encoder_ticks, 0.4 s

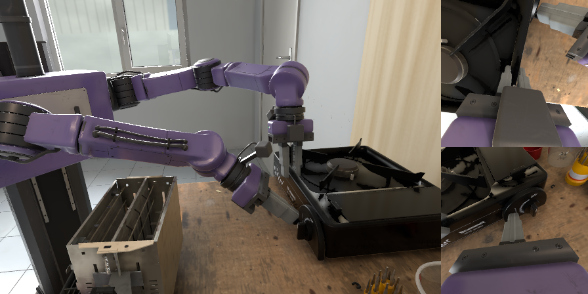R joints 95 -22 56 35 74 35 42, 707 196 41, 71 36 -60, 45 -89 0, 0. L joints 104 44 75 65 78 94 126, 650 310 78, 15 -15 -98, -71 -71 0, 17. Torso joints 566. Camera 899 -234 369, -61 71 -36, 77 64 -4
3132,1801,2687,2445,2893,2444,2522,0,3231,2545,2900,2787,2938,3118,3481,17,566

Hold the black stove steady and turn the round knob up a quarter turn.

3106,1790,2682,2419,2891,2435,2517,0,3234,2545,2900,2786,2939,3123,3476,0,566
